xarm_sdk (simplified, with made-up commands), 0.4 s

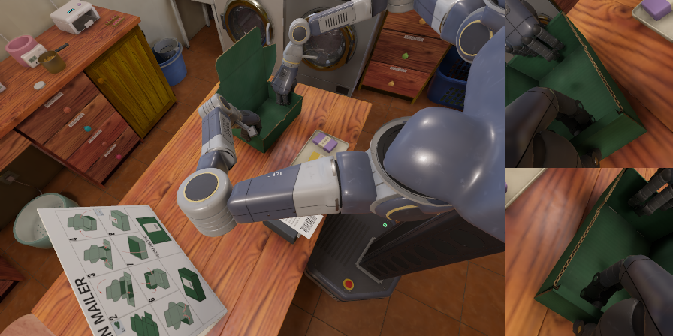R 515 -111 864, 1 -21 -98, -2 98 -21, 7, tips 16 36 124, 24 56 124, 6 59 123, -10 43 55, -22 41 51. L 508 119 872, 1 9 -100, -3 100 9, 8, tips 15 -40 121, 24 -63 124, 6 -63 123, -10 -44 56, -22 -42 51. Base. Camera 121 453 1550, 39 -31 -87, -75 -65 -10
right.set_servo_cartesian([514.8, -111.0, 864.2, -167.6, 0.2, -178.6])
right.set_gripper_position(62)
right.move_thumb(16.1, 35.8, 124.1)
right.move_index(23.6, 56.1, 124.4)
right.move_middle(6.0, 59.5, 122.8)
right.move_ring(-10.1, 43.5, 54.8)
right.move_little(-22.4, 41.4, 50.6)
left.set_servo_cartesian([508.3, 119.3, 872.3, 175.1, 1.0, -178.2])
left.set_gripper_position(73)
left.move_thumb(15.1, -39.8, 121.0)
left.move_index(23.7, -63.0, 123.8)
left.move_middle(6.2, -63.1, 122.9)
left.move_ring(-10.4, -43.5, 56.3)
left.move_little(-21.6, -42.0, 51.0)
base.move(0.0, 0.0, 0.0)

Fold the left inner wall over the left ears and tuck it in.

right.set_servo_cartesian([514.6, -111.4, 861.3, -167.9, -0.1, -178.7])
right.set_gripper_position(5)
right.move_thumb(18.0, 47.6, 120.5)
right.move_index(22.3, 49.1, 121.7)
right.move_middle(6.0, 60.0, 122.8)
right.move_ring(-10.2, 42.8, 56.0)
right.move_little(-21.7, 41.4, 51.1)
left.set_servo_cartesian([508.3, 117.5, 870.1, 175.9, 1.0, -178.4])
left.set_gripper_position(0)
left.move_thumb(18.2, -62.1, 110.4)
left.move_index(21.9, -51.1, 119.8)
left.move_middle(5.2, -54.9, 119.9)
left.move_ring(-10.6, -42.5, 56.8)
left.move_little(-21.1, -42.0, 50.9)
